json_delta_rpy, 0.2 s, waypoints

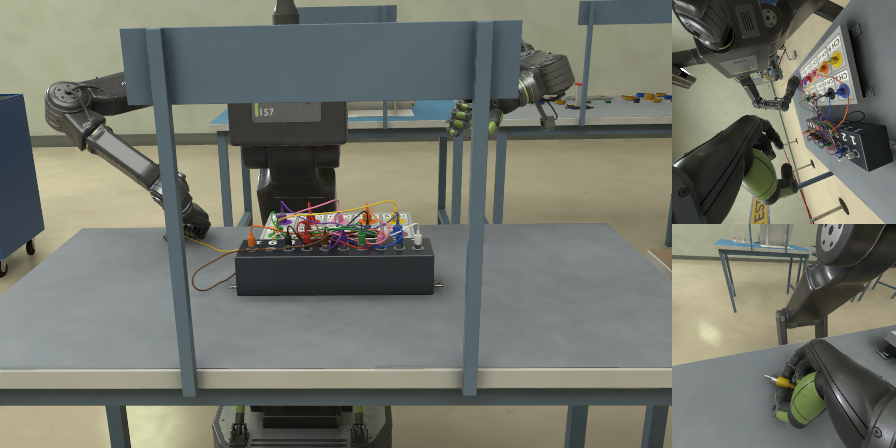R 181 -259 -4, -30 -41 -86, -82 58 1, 7, tips 18 28 106, 18 57 108, 6 43 74, -10 40 66, -21 39 60. L 397 371 271, 67 -56 -49, 64 77 0, 13, tips 18 -27 106, 17 -67 108, 6 -43 74, -10 -40 66, -22 -39 59. Base. Camera 1732 176 530, -95 -4 -31, -3 100 -2

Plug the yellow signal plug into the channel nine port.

{"right": {"position": {"x": 1.1, "y": -0.6, "z": -0.7}, "rotation": {"roll": 0.0, "pitch": -0.1, "yaw": 0.0}, "grip": 0.06, "thumb": {"thumb_x": -0.5, "thumb_y": -1.2, "thumb_z": 0.4}, "index": {"index_x": 1.0, "index_y": -5.0, "index_z": 0.0}, "middle": {"middle_x": -0.1, "middle_y": 0.1, "middle_z": 0.2}, "ring": {"ring_x": 0.0, "ring_y": 0.1, "ring_z": 0.1}, "little": {"little_x": 0.2, "little_y": 0.0, "little_z": 0.4}}, "left": {"position": {"x": 0.1, "y": -0.3, "z": 0.1}, "thumb": {"thumb_x": 0.0, "thumb_y": -0.1, "thumb_z": 0.0}, "index": {"index_x": 0.0, "index_y": -0.5, "index_z": 0.2}, "middle": {"middle_x": 0.0, "middle_y": -0.1, "middle_z": -0.6}, "ring": {"ring_x": 0.0, "ring_y": 0.0, "ring_z": 0.2}, "little": {"little_x": 0.4, "little_y": -0.1, "little_z": 0.2}}, "base": {"forward": 0.1, "left": 0.0, "turn_left": 0.0}}
